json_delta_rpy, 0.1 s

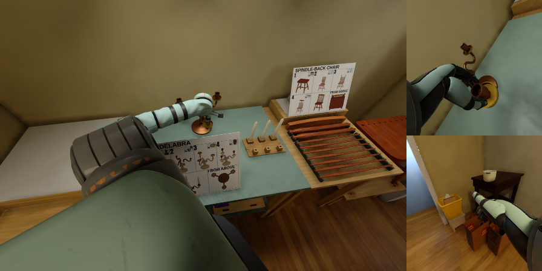R 277 -707 337, 74 6 -67, 8 -100 0, 0, tips 54 81 67, 19 68 88, 4 70 94. L 404 531 203, 0 0 -100, -68 -73 0, 35, tips 13 -16 105, 20 -63 105, 5 -63 105. Base. Head 54 50. Camera 37 62 785, 37 52 -77, 81 -59 0

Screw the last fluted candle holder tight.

{"left": {"position": {"x": 0.3, "y": 1.1, "z": 0.1}, "rotation": {"roll": 0.1, "pitch": -0.3, "yaw": 12.2}}}
